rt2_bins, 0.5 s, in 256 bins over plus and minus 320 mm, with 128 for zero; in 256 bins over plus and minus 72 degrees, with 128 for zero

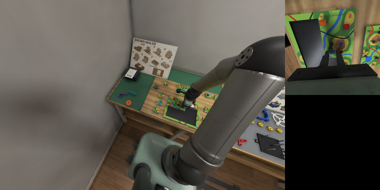R 434 0 48, 0 0 -100, 100 0 0, 23. Base. Camera -3 176 724, 51 20 -84, 37 -93 0

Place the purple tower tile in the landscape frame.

0 128 128 134 128 128 128 207 128 128 128
